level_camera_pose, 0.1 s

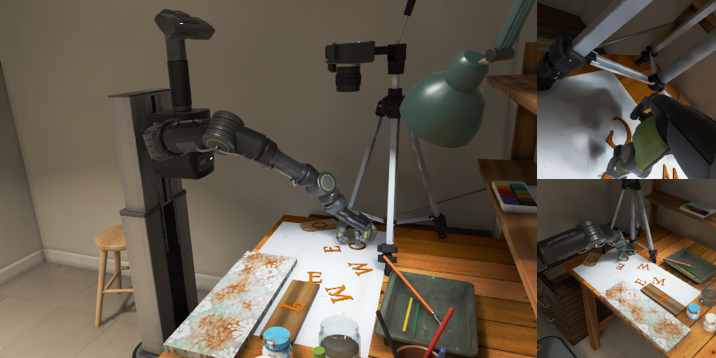R 235 535 1083, -1 100 0, 99 1 -10, 33, tips 18 17 99, 19 83 98, 6 50 71, -12 46 64, -26 44 58. Camera 1310, -1 29 96, 100 5 0
R559634521499600500599501490033t500500500i500500500m500500500r500500500l500500500

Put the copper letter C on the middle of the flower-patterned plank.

R559635521499600500599501489033m500500501r500500501
